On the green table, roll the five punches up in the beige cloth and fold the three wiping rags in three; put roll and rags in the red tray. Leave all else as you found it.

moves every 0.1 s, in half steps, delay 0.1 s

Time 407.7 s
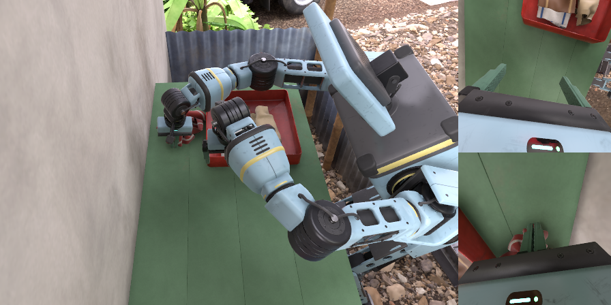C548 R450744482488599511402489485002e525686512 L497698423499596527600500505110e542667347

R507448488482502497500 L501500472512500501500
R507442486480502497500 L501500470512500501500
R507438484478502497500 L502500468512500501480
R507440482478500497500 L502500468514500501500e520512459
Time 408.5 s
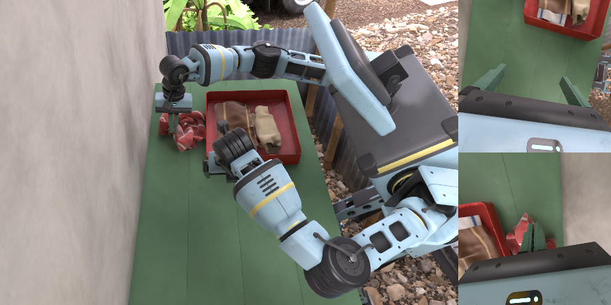C548 R452719475491598481401489490002e526677517 L498698409498589545600500505109e549674330

R508446468480500501500 L500500464512500501467
R510446466480500501500 L500500464512500501500
R510446464482500501500 L500498464512500501492
R510446460482500503500 L500500464514500501500
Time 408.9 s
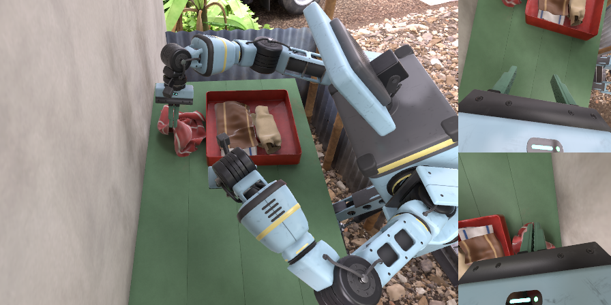C548 R454707468490594468401487492002e527673518 L498698401497585553600500505066e554679323

R510446456482500503500 L500500464514500501497
R510448456482500503500 L500502466512500499500
R512448457480498501500 L498500468512500501497e521508477
R514450457480498501500 L498500468514500501500
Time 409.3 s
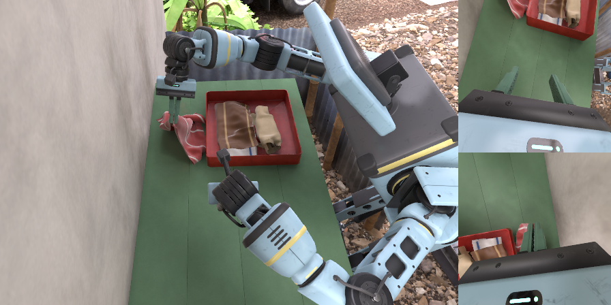C548 R456696458488589455402484494002e528671517 L498698394497579561600500505060e559682318

R514450457482500501500 L499498470514500501496
R514450453484498501500 L499500472514500501500
R514452451482498499500e503482484 L499500472514500501497
R517454447482498499500 L499500472514500501500
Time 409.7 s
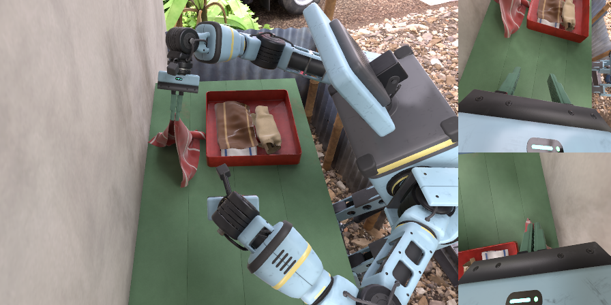C548 R459685448489581443402482495002e528668514 L498698387496572569600500505053e563686313

R519456445482496499500 L497500472514500501496
R519458443482496499500 L499502474516500501500
R519456443482496499500 L499500474516500501500
R523456445484496499500 L499500476514500501500
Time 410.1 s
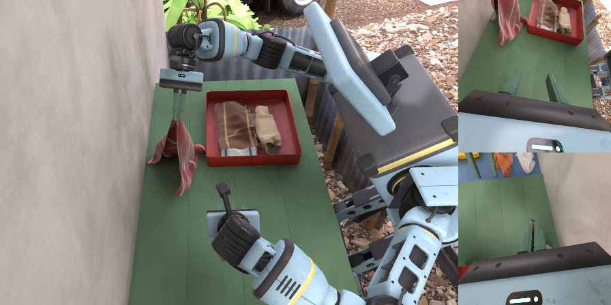C548 R463675436491573432402483495002e528666509 L498698381496564577600500505049e567689310

R524456451484498499500 L499500480514500501496
R526454461484498499500 L497498484514500501500
R527452469486498499500 L497500486514500501500
R531450477488498499500 L498500490514500501500
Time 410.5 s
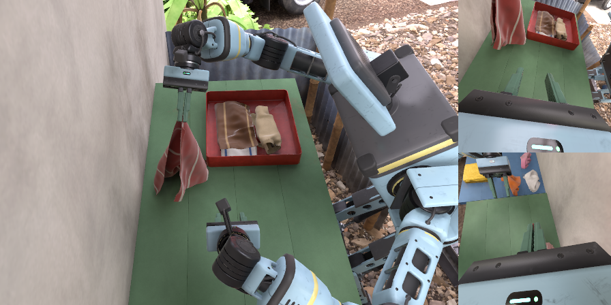C548 R469665426493565424402483495002e529664507 L497698377495555583600500505045e570692309

R539448484488498497500 L498500492514500499497
R547444488488498497500 L496500492514500501500
R553442491490498498500 L496502494512500501500
R556444493490498496500 L498500494512500501500
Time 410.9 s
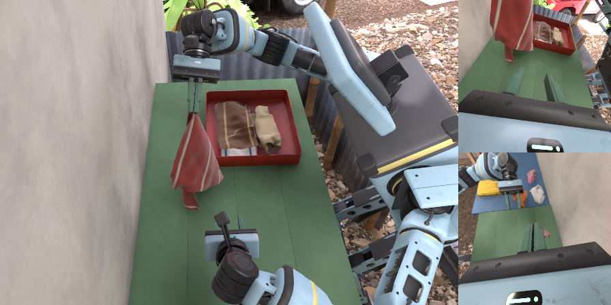C548 R478653422494558419401484495002e530661510 L497698375495546589600500505042e571695308

R554448493490498496500 L498500494512500501500
R544456494492498498500 L498500496510500500500
R536464496494498498500 L498500498508500500497
R520480497 L498498498
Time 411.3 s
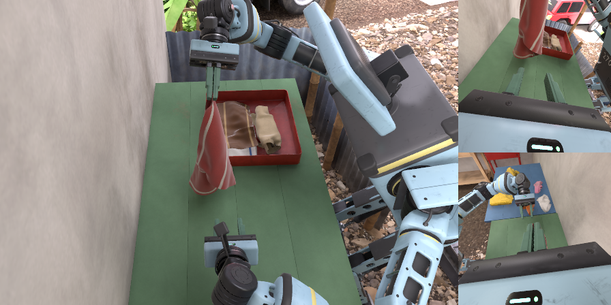C548 R488642421497553415401485495002e532658513 L497698374495539592600500505042e572697308

hold
R500500500
hold
hold
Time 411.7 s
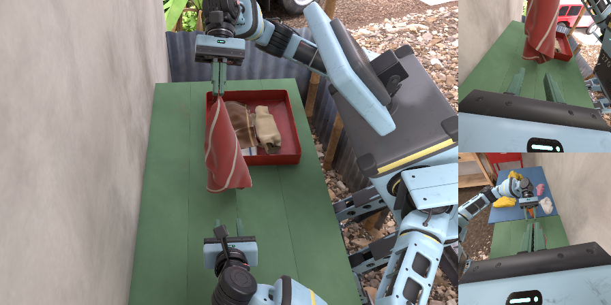C548 R490640421497552415401486494002e532658514 L496698373495538593600500505039e572697308

hold
hold
hold
hold
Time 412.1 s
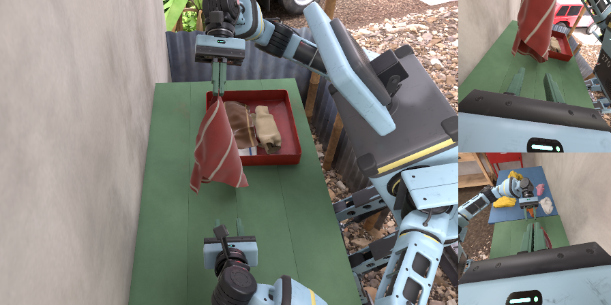C548 R490640421497552415401486494002e532658514 L496698373495538593600500505039e572697308

hold
hold
hold
hold
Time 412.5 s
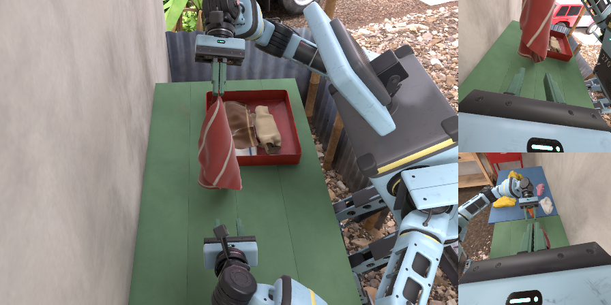C548 R490640421497552415401486495002e532658514 L496698374495538593600500505039e572697308

hold
hold
hold
hold
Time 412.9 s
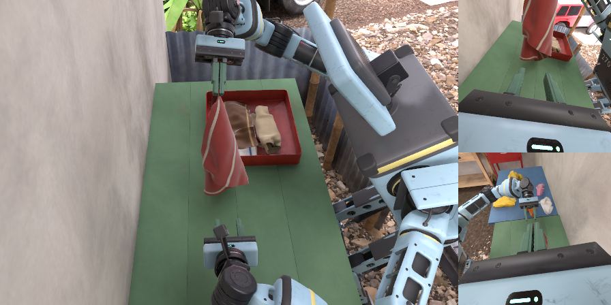C548 R490640421497552415401486495002e532658514 L496698374495538593600500505039e572697308

hold
hold
hold
hold
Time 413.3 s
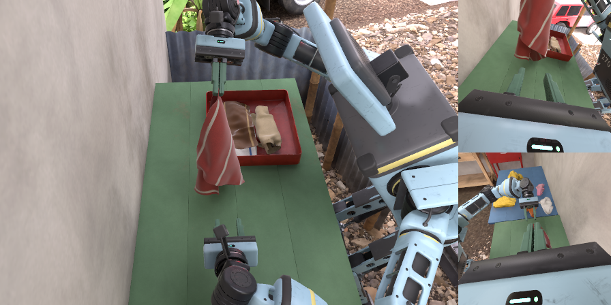C548 R490640421497552415401486495002e532658514 L496698374495538593600500505039e572697308

hold
hold
hold
hold
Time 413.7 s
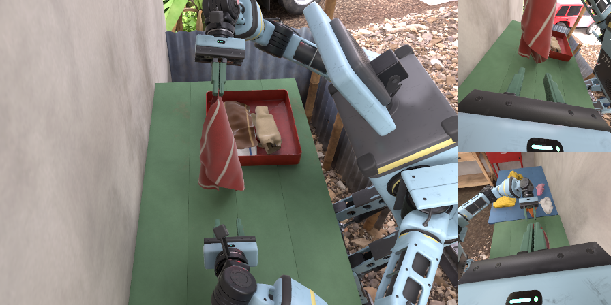C548 R490640421497552415401486494002e532658514 L496698373495538593600500505039e572697308

hold
hold
hold
hold
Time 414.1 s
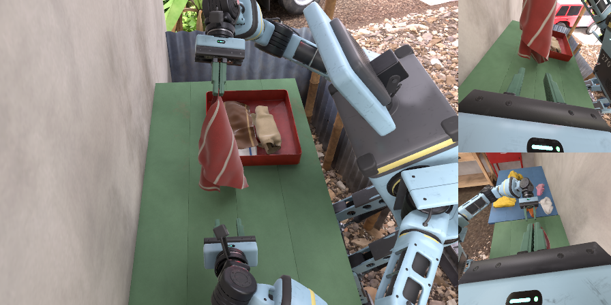C548 R490640421497552415401486494002e532658514 L496698373495538593600500505039e572697308

hold
hold
hold
hold
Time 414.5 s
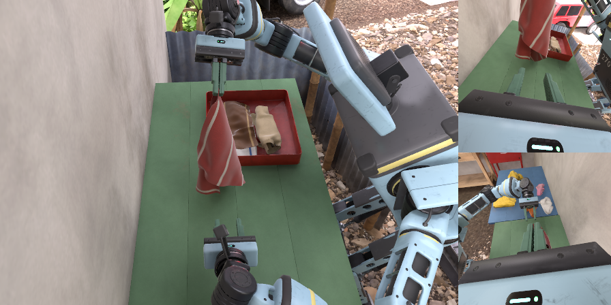C548 R490640421497552415401486494002e532658514 L496698373495538593600500505039e572697308

hold
hold
hold
hold
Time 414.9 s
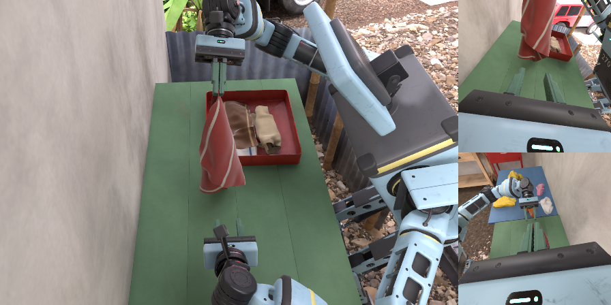C548 R490640421497552415401486494002e532658514 L496698373495538593600500505039e572697308

hold
hold
hold
hold
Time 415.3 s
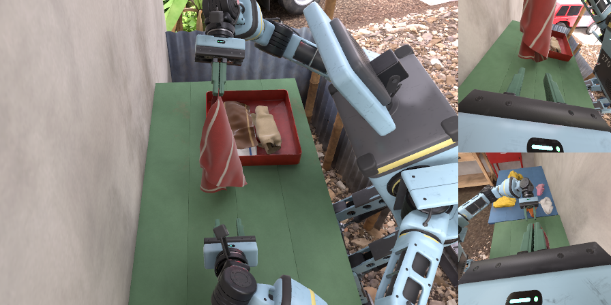C548 R490640421497552415401486494002e532658514 L496698373495538593600500505039e572697308

hold
hold
hold
hold
